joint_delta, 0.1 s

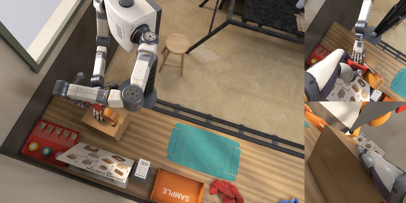R joints 13 -4 -51 78 28 -26 -22, 440 224 935, 23 41 -88, 44 77 47, 28, tips 50 105 74, 27 144 97, 5 153 102, -18 145 97, -40 123 85. L joints 96 43 -95 92 105 -100 -28, 482 251 1228, -33 61 -73, -2 76 64, 13, tips 24 -30 124, 16 -60 125, 4 -57 123, -12 -51 120, -27 -56 109. Torso joints 909. Base. Camera 510 734 2241, -28 -26 -92, -79 61 6

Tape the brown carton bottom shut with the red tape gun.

R503501498490502500497498t499500501i500500501m501498502r500499501l500500500 L520585498562512505476487t494461480i503526488m501507496r500501499l500500500 T499 B500500500
